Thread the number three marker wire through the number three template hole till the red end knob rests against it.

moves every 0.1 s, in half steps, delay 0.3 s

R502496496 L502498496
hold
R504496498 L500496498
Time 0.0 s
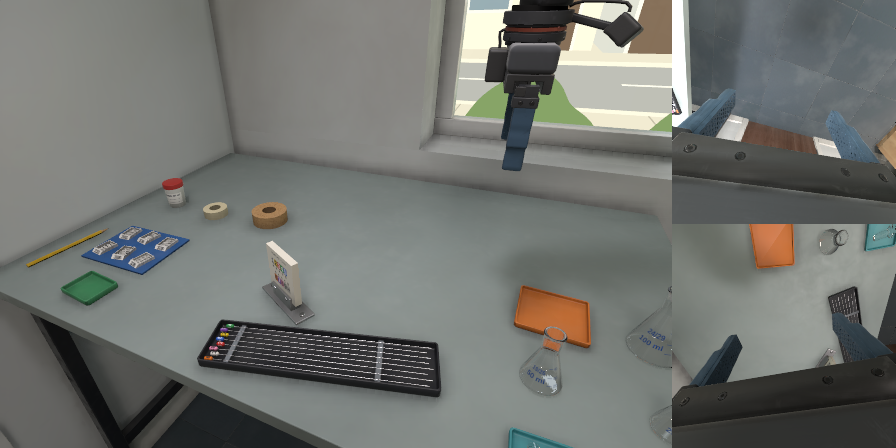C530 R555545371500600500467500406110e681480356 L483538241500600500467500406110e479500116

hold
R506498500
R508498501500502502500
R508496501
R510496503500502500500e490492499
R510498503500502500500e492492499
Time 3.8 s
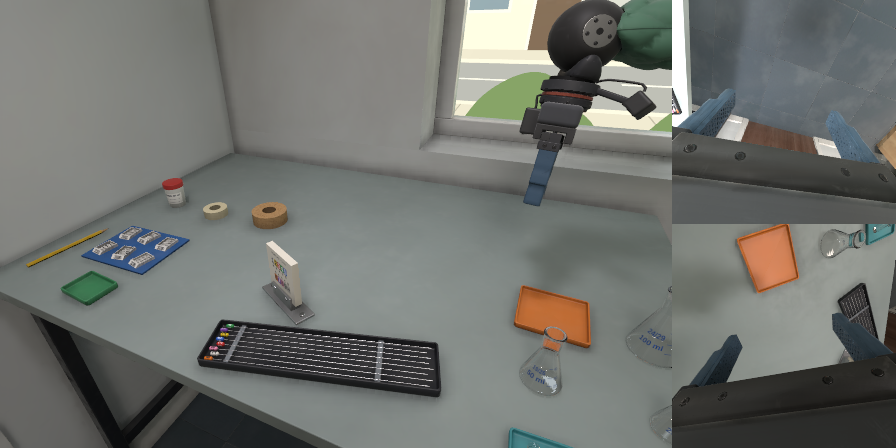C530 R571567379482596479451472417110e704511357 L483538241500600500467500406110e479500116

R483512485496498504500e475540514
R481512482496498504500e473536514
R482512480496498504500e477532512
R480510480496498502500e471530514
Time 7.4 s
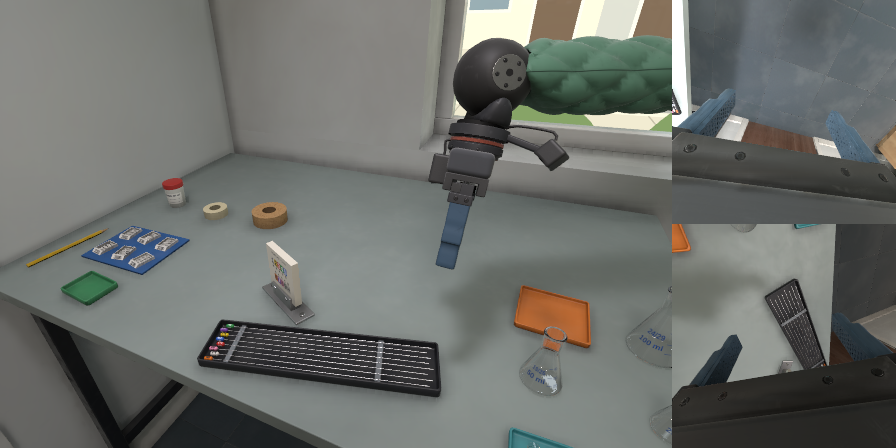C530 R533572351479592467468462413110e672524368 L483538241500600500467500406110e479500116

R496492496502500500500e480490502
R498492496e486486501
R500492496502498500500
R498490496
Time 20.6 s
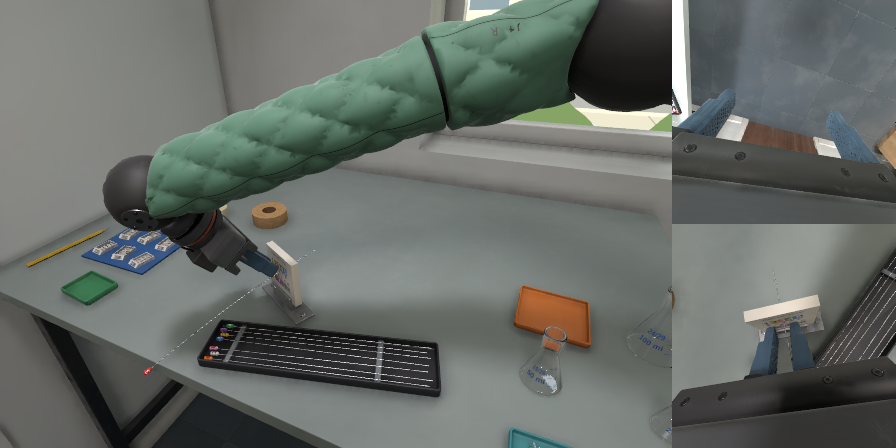C530 R471588372549579537560500420016e566506336 L483538241500600500467500406110e479499116

R561510543480500526500
R546530532480500524500 L500498498
R523550514485500517500
R504556498491500511500e498536506
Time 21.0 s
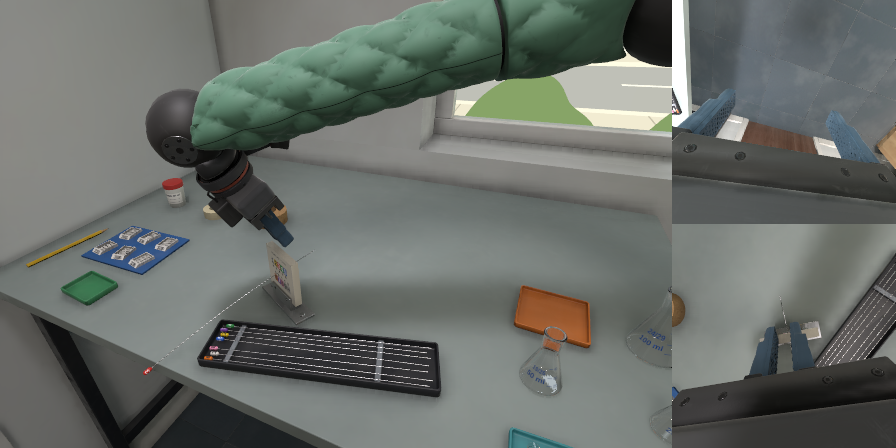C530 R479579377536589528560500420016e583500347 L483538241500600500467500406110e479499116

R498546494495500508500
R502526496498500506500
R502510498 L504496496
hold
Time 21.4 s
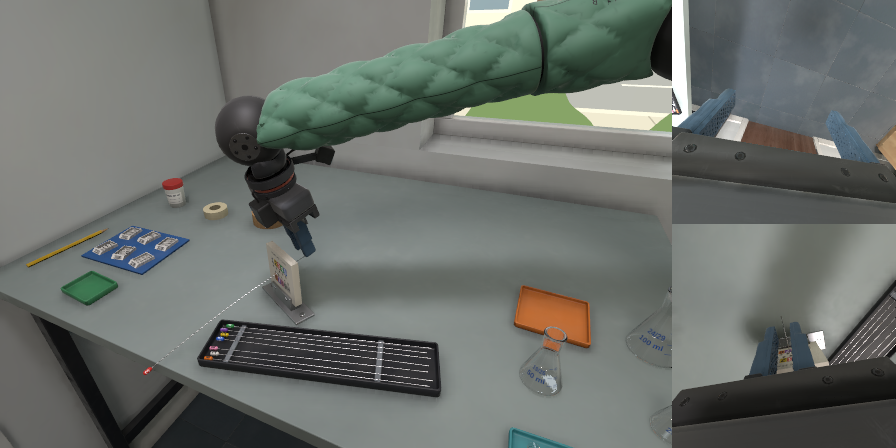C530 R484590382523596517561499420016e595506355 L483538241500600500467500406110e479499116

R500494496
hold
hold
L502496498
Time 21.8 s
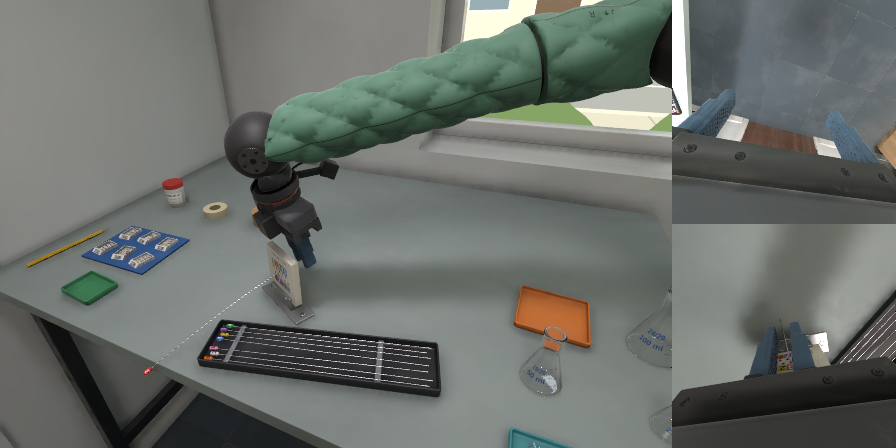C530 R484594382521597516561500420016e596507356 L483538241500600500467500406110e479499116

L502496498
R500494498
hold
hold
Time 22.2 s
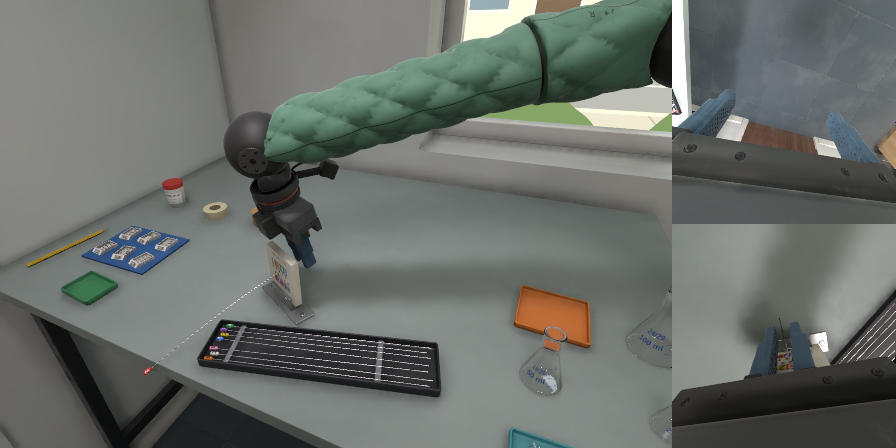C530 R484594381521597516561500421016e596507355 L483538241500600500467500406110e479499116

R502496496
R502496496500500500484
hold
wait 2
R502496498
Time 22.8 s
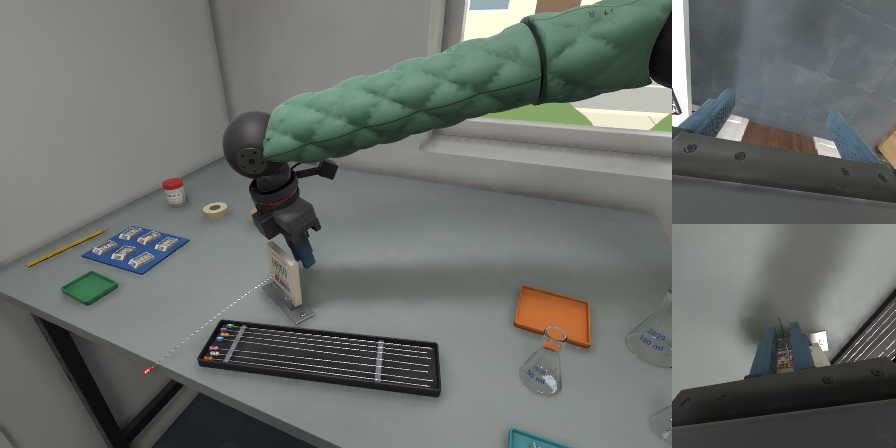C530 R484594381521597516561500421016e595507355 L483538241500600500467500406110e479499116

R506500500498500504500
R510506505495502508500
R521512514493502509500
R534516523491500511500
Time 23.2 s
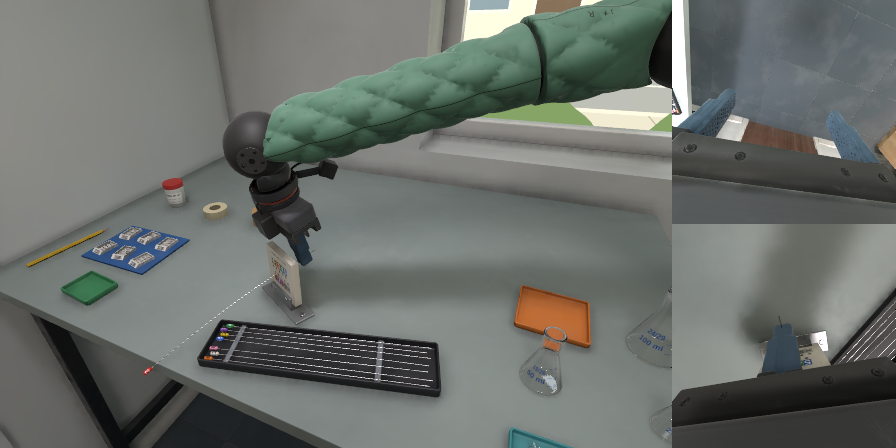C530 R484594381521597516561500421000e595508355 L483538241500600500467500406110e479499116

R551514534491500511500
R563510541493500509500e551518520
R565506545493500507500e545518518
R565504545493500507500e549520516
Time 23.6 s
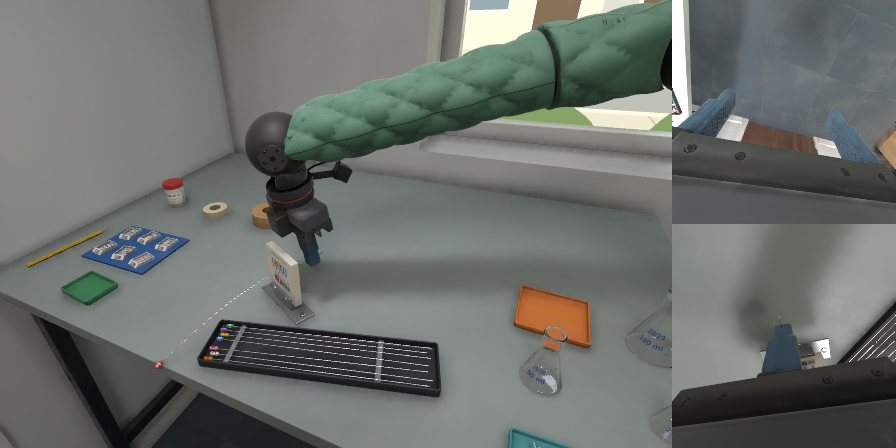C530 R490597386513599510560500420000e607512361 L483538241500600500467500406110e479499116

R568504548495500508500e547520516
R568504548495500508500
R566504547495500508500
R568506548495500508500
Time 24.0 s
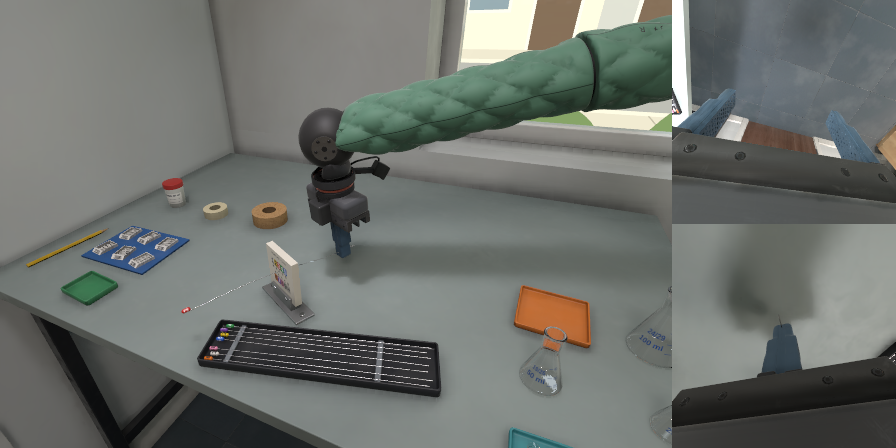C530 R504600396507600505560500420000e623514366 L483538241500600500467500406110e479499116

R563504543496500506500 L500498496
R553504536496500506500e524512504
R540500527496500504500
R529498518498500502500
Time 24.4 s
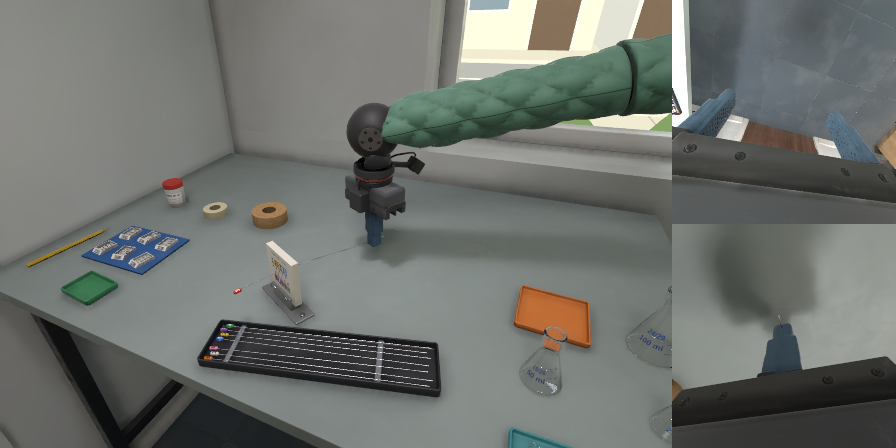C530 R518602407501600501560500420000e638518368 L483538241500600500467500406110e479499115

R519498512
R513498507
R508496501
hold
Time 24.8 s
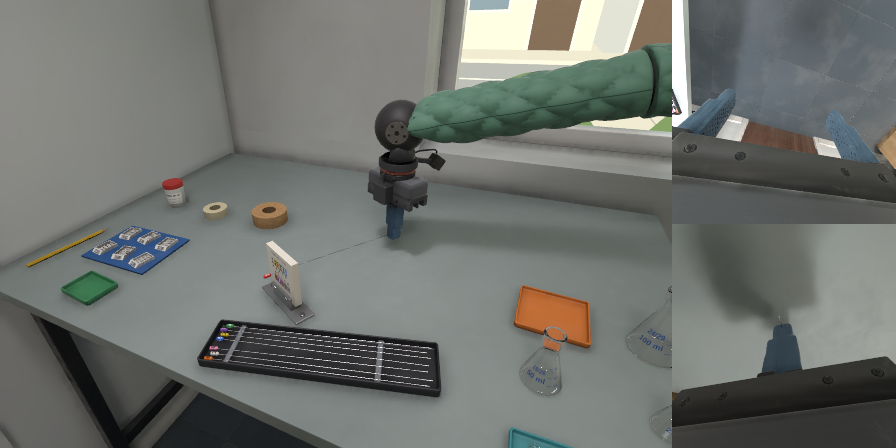C530 R525603413499600498560500420000e643519369 L483538241500600500467500406110e479500115

hold
hold
R502496498
L502496498
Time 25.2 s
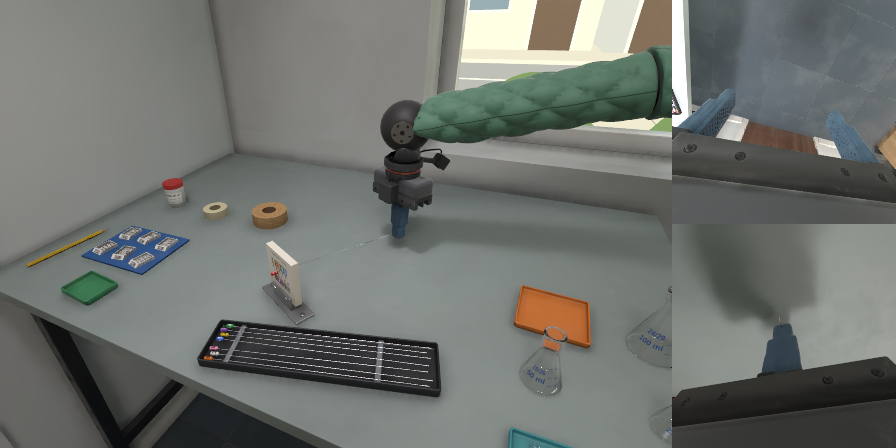C530 R527603414499600498560500420000e644520369 L483538241500600500467500406110e479500115

R504496500
hold
hold
hold
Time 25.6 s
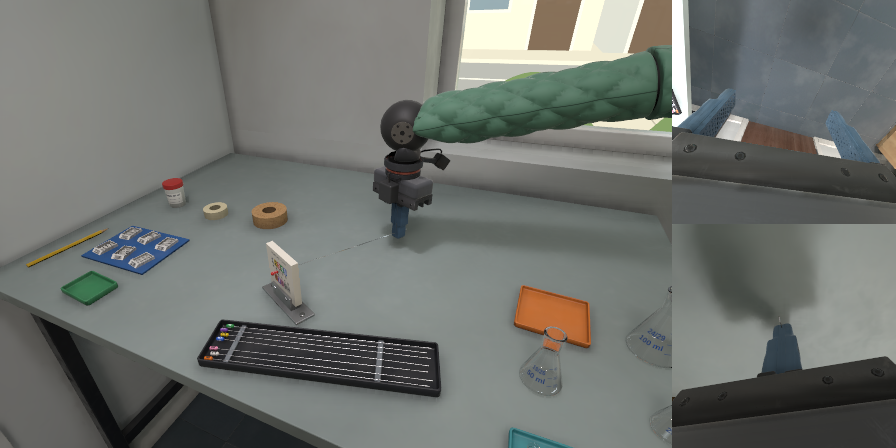C530 R527603414499600498560500420000e644520369 L483538241500600500467500406110e479500115

hold
hold
R504496498
hold
